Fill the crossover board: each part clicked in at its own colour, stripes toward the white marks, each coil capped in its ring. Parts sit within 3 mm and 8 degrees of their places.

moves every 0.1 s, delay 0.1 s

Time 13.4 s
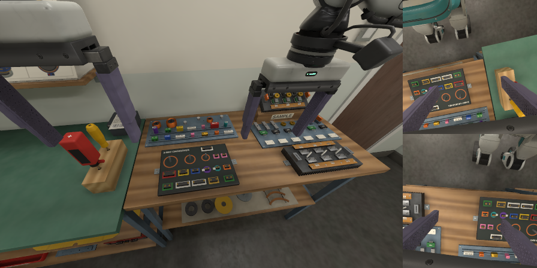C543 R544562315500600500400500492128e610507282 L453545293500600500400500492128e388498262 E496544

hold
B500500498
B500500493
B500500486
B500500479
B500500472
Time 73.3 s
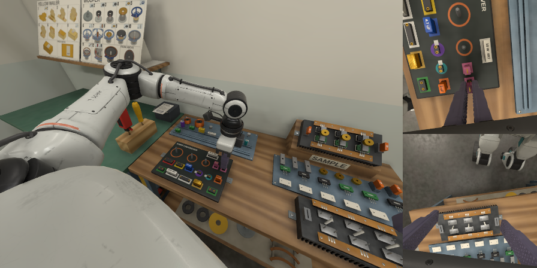C540 R591563259500600500424500565128e614508188 L522612335500600500541500591010e449532343 E541540

L500506500
L500508500
L500511500
L499514500
L499516500
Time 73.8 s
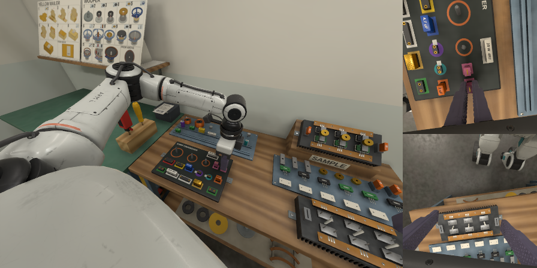C539 R591563259500600500424500565128e614508189 L522615335500600501541499591010e449533344 E541540

L499514500e502501500
Le502501500
L499507500
L499500500
L499498500
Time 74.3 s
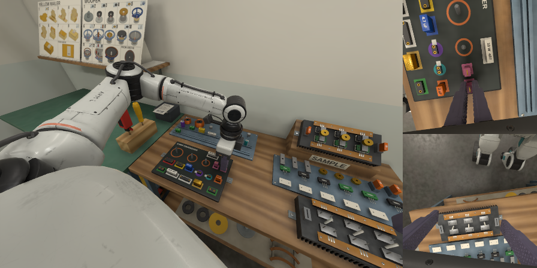C540 R591563259500600500424500565128e614508188 L522615335500600500541500591010e449532344 E541540

hold
hold
hold
L500498500500500500510
hold
hold
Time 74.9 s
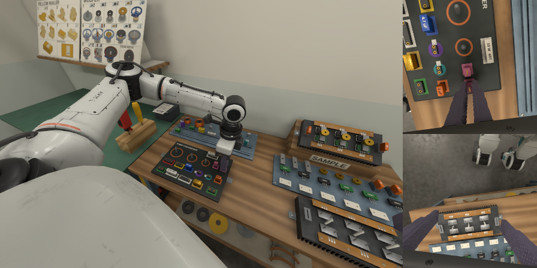C540 R591563259500600500424500565128e613508188 L522615335500600500541500591010e449532343 E541540

hold
L500498500
L500489500
L501478502
L507471509
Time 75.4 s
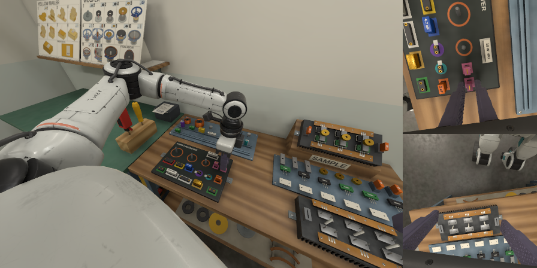C540 R591563259500600500424500565128e613508188 L522610335500600500541500591020e448530343 E541540

L515469518500500500511
L524478527
L532489535e531496498
L535497539e536498496
L535499540
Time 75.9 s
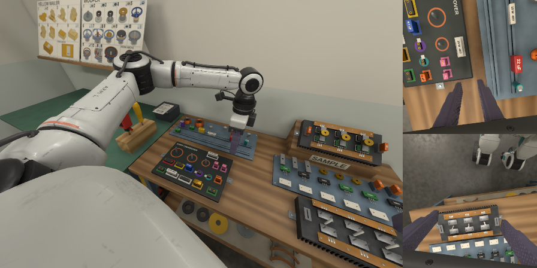C540 R591563259500600500424500565128e614508188 L534600349500600499541500591031e457527343 E541540

L535500540
L535502539
L529507532
L521512524
L511516514
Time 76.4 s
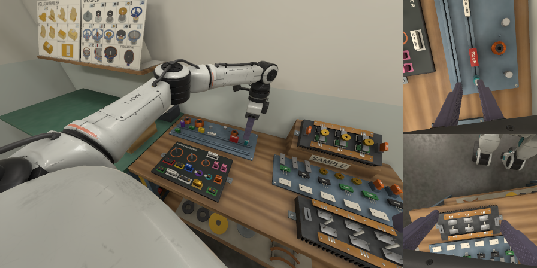C540 R591563259500600500424500565128e613508188 L552602369500600499541501591031e485533336 E541540

L504517505
L500512502
hold
hold
hold
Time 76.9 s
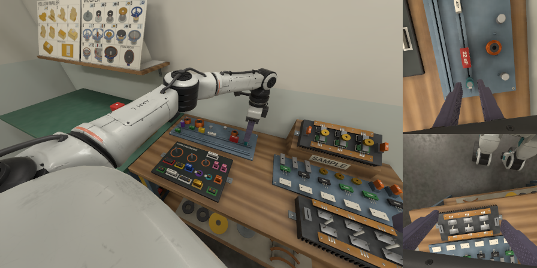C540 R591563259500600500424500565128e613508188 L553606371500600500541500591031e486535335 E541540

L500501500500506500500
L501502500500512500500e501499499
L501502500500515500500
L500501500500515500500
L500502499500515500500
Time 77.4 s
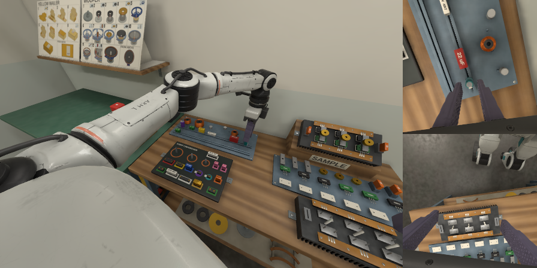C540 R591563259500600500424500565128e613508188 L553607371500600500556500583031e487535335 E541540

L500504500500514500500
L500509500500509500500
L500514500
L500513500
L500509500
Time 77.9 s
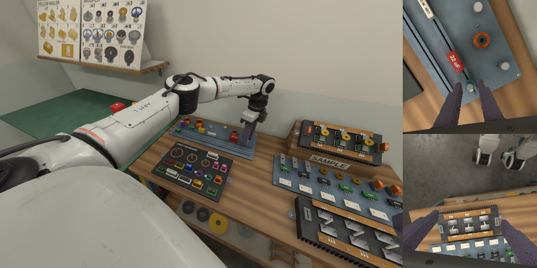C540 R591563259500600500424500565128e614508188 L553612371500600500569500572031e487538335 E541540

L501505500
hold
L500500500
L500499500500500500468
hold
L500500500
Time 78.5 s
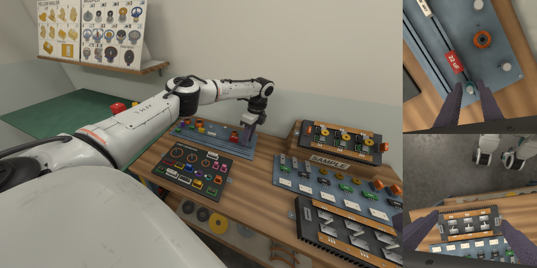C540 R591563259500600500424500565128e614508188 L553614371500600500569500572031e487539335 E541540

hold
hold
hold
L500492500
L499483499500497500500
L496475496500481500500e491481503
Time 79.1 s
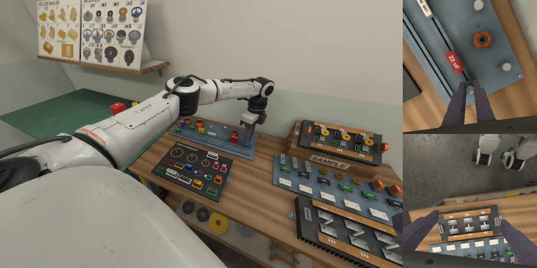C540 R591563259500600500424500565128e613508188 L553612370500600500569500572016e487539335 E541540

L490472491500463500500
L483476484500455500500
L476484478499454500500
L472491474498454500500e463486510
L471496473498454500500
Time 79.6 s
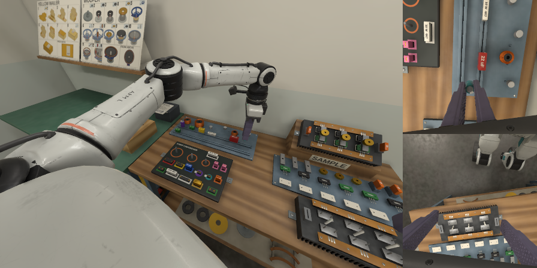C540 R591563259500600500424500565128e614508188 L546600364501600501513499599016e474529340 E541540

L471499472499454501500
L471500472499455501500
L471501472499455500500
L471501473499454500500e471492500
L471500473498454500500
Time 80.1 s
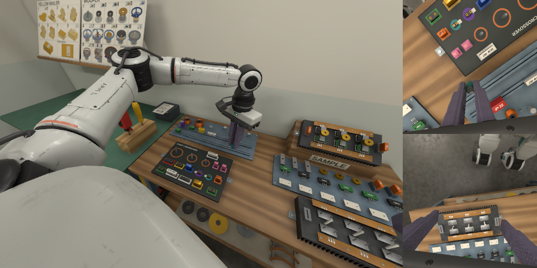C540 R591563259500600500424500565128e614508188 L530599349501600501433499574016e455525342 E541540

L472500472498454500500
L471501473499454501500
L471501473499454501500e476496497
L472503473499454500500e476497496
L474507475499454500500e479500496
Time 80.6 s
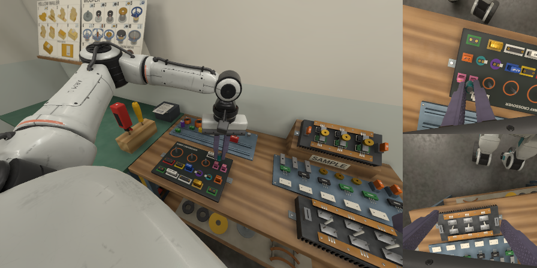C540 R591563259500600500424500565128e614508188 L513599332500600501401501487016e437522341 E541540

L483516484499454500500
L493523493499457500500
L498523498499473501500
L499517499500491500500
L500508500
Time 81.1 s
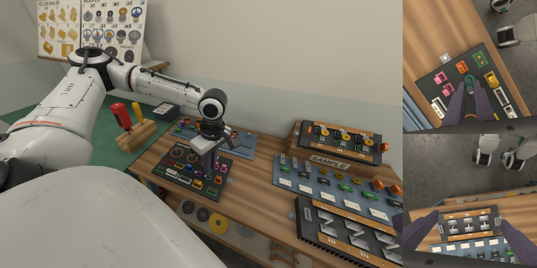C540 R591563259500600500424500565128e614508188 L507608326500600500430500429016e435525341 E541540

L500502500500500500500
hold
hold
L500501500
L500503501
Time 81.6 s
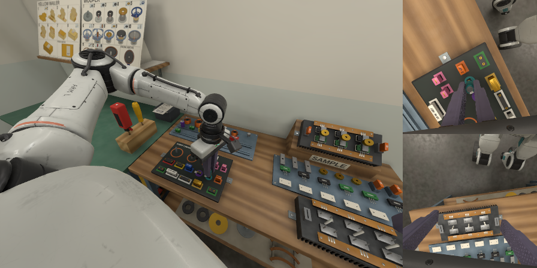C540 R591563259500600500424500565128e614508188 L507610326500600500431500428016e435526341 E541540

L500505501
L500506500
L500508500
L500512500
L500515500
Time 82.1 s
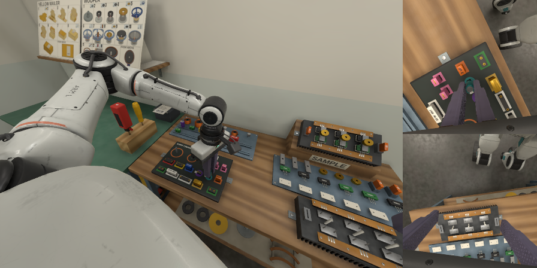C539 R591563259500600500424500565128e614508189 L507612326500600500431500428016e436527342 E541540

L500517500
L500515500
hold
L500507500e501499500
L500500500
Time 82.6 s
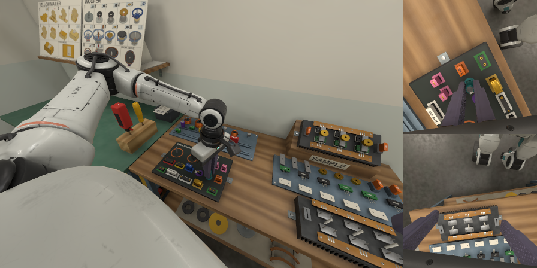C539 R591563259500600500424500565128e614508189 L507613326500600500431500428016e436527342 E541540

L500498500
hold
hold
hold
L500498500500500500511
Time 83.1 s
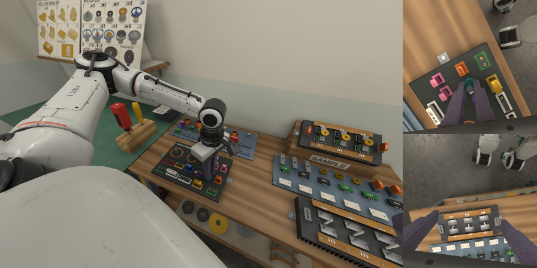C540 R591563259500600500424500565128e613508188 L507613326500600500431500428016e436526341 E541540

hold
hold
hold
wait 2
L500499500
L500491500
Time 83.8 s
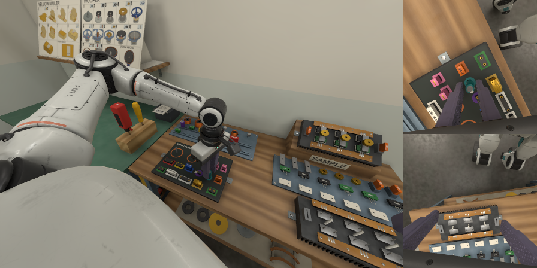C540 R591563259500600500424500565128e614508188 L507613326500600500431500428027e436526341 E541540

L500482501500504500500
L501474507500520500500
L501470515500536500500
L502476527500544500500e494495498
L504485537500546500500e499497499
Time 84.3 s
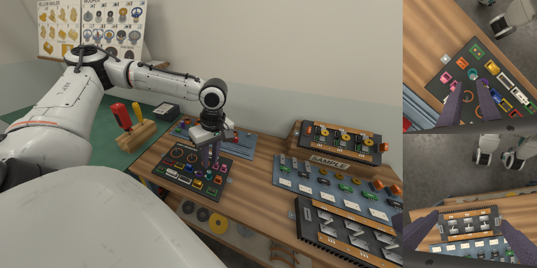C540 R591563259500600500424500565128e614508188 L507600331500600500409500458027e433524340 E541540

L505493542500546500500e504502501
L505497543501546500500e506504502
L504500544501546500500e508502502
L504501544501546500500
L505500545501546500500
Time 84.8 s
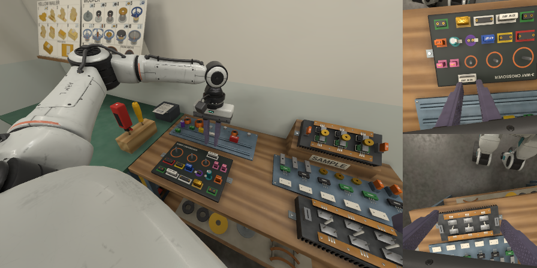C540 R591563259500600500424500565128e614508188 L509597354500600499409501542027e435524341 E541540

L505500544501546500500
L504500544501546500500
L504501544502546500500e520503503
L505505543502547500500e522504502
L504510540501547500500e525508502
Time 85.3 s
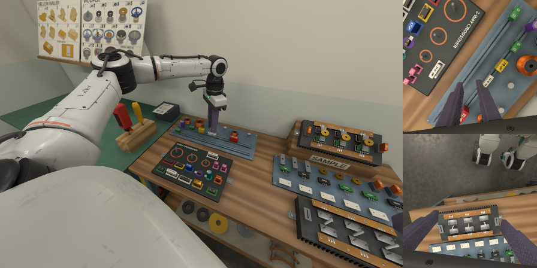C540 R591563259500600500424500565128e614508188 L512598378500600499474501597027e444527343 E541540

L503520527501546500500e518512502
L502527513501543500500e508515501
L501525505501527499500e502511501
L500518502
L500510500501501500500
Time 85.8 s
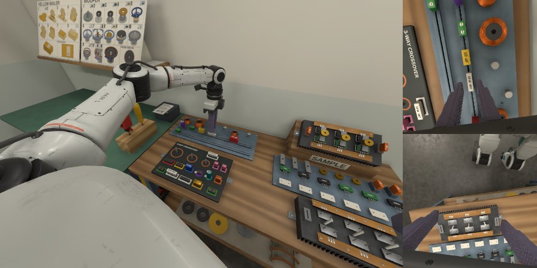C540 R591563259500600500424500565128e614508188 L512609389500600499541501591027e453533344 E541540

hold
hold
hold
L500507500
L500514500
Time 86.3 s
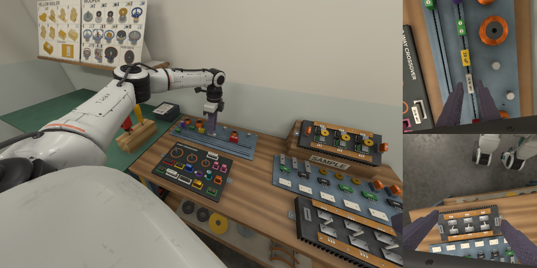C540 R591563259500600500424500565128e614508188 L513612388500600500541500591027e453535344 E541540

L500514500
L500509500
L500504500
L500501500
hold
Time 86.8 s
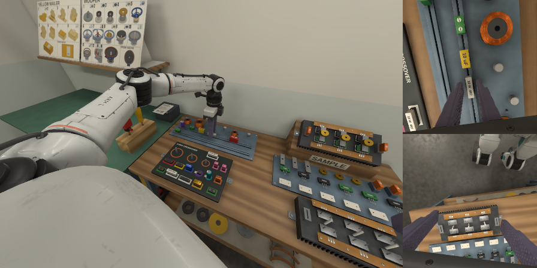C540 R591563259500600500424500565128e614508188 L512616389500600500540500591027e453537344 E541540

L500500500500500500473
hold
hold
hold
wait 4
L500489500
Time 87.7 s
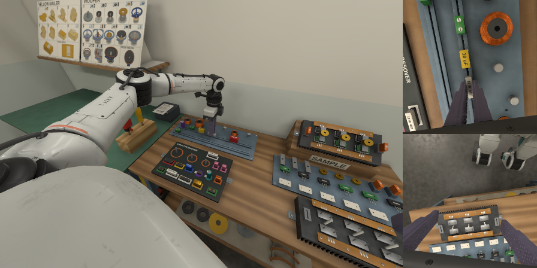C540 R591563259500600500424500565128e614508188 L512616389500600500540500591010e453537344 E541540

L499477497
L495469488
L489469476
L483478464e465486496
L479489455e461491494
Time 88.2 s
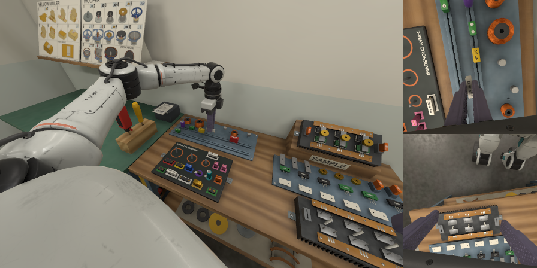C540 R591563259500600500424500565128e614508188 L509603381501600501540499591010e446532343 E541540

L477496450e462498493
L477499450e465502492
L477501449e468503491
L477501449e470504490
L477501450e471504489
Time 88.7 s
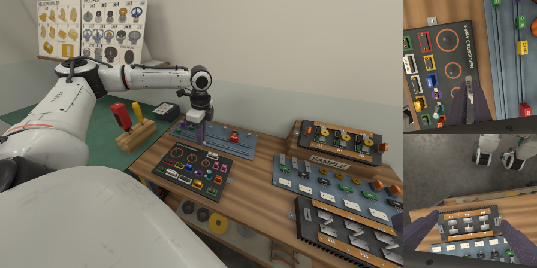C540 R591563259500600500424500565128e614508188 L497601354500600501541499591010e425530339 E541540

L477501450e475505489
L477501450e478506489
L478503452e479504489
L483514463e485506492
L490524476
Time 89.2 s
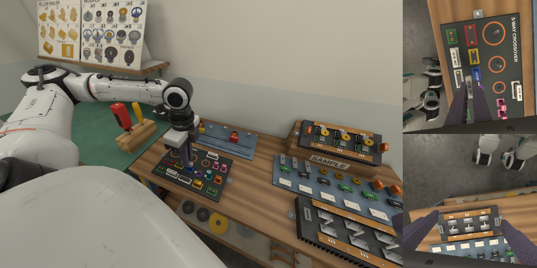C540 R591563259500600500424500565128e614508188 L485603326501600501540499591010e410533332 E541540

L495526488
L499521496
L500511499
L500503500
hold
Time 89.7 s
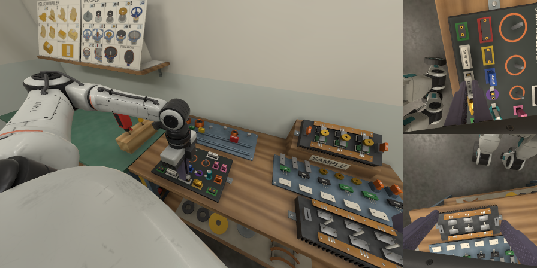C540 R591563259500600500424500565128e614508188 L483612323500600500540500591010e409535332 E541540

hold
L500502501
L500504501
L500505500
L500506500
L500508500
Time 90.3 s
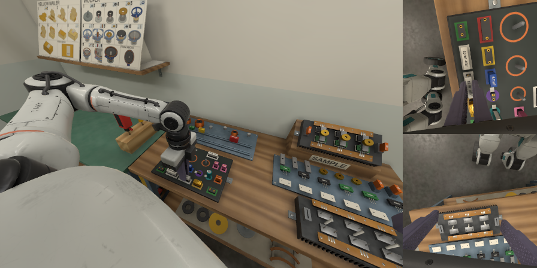C540 R591563259500600500424500565128e614508188 L484614323500600500541500591010e410536332 E541540

L500511500
L500514500
L500514500
L500515500
L500514500
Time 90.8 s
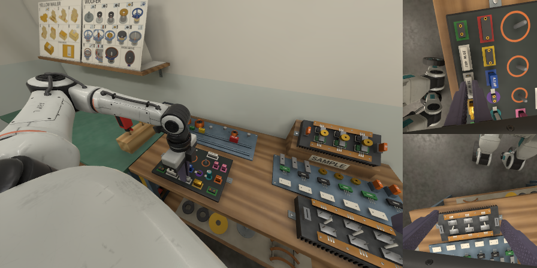C539 R591563259500600501424500565128e614508189 L484616324500600501541499591010e410537333 E541540

L500507500
L500500500
L500498500
hold
hold
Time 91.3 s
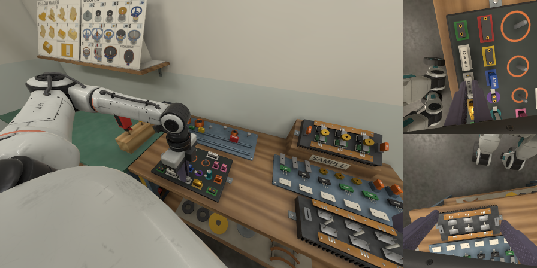C540 R591563259500600500424500565128e614508188 L483615323500600500541500591010e410536332 E541540

hold
L500498500500500500510
hold
hold
hold
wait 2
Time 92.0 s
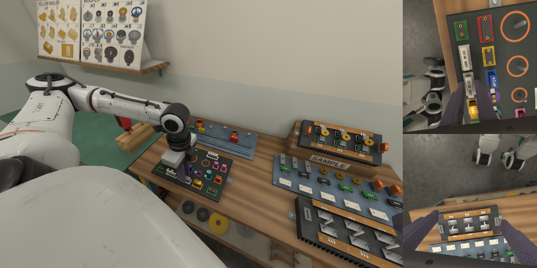C540 R591563259500600500424500565128e614508188 L484615323500600500541500591020e410536332 E541540

L500499500
L500490501
L500479503
L503471513
L506470526500500500508
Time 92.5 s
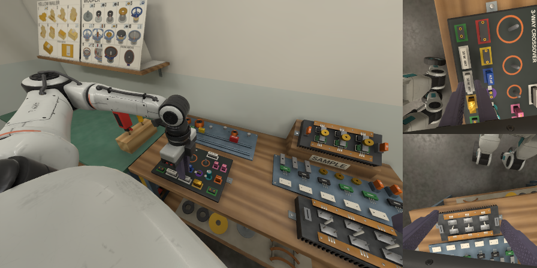C540 R591563259500600500424500565128e614508188 L484607326500600500540500591020e409535331 E541540

L509478538
L511487547e511490506
L512494551
L512498552
L511501552
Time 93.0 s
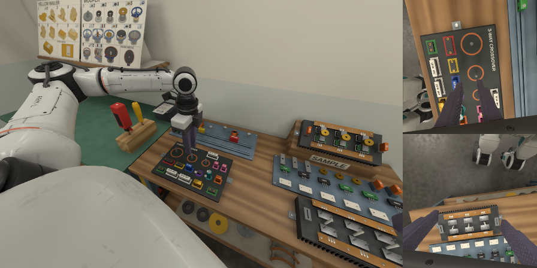C540 R591563259500600500424500565128e613508188 L490599351500600499541501591028e416531335 E541540

L512501552
L513501552
L512501553
L512501553e532497509
L512502551e535498508
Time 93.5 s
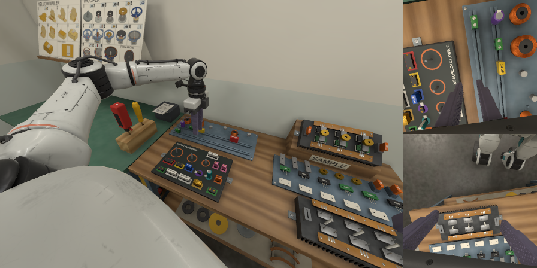C540 R591563259500600500424500565128e614508188 L496599380500600499541501591028e432530341 E541540

L510508544e535501507
L508515534e529508505
L504519519e516510503
L501519506e505508502
L500512501e499504500
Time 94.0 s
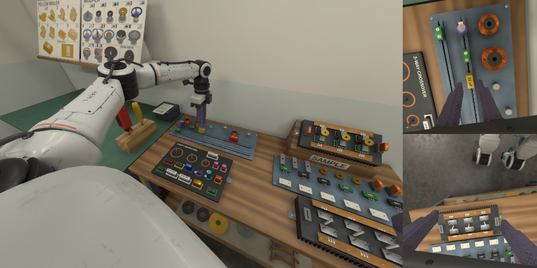C540 R591563259500600500424500565128e614508188 L499607395500600499541501591028e445533343 E541540

L500505500
hold
hold
L500509500
L501518500
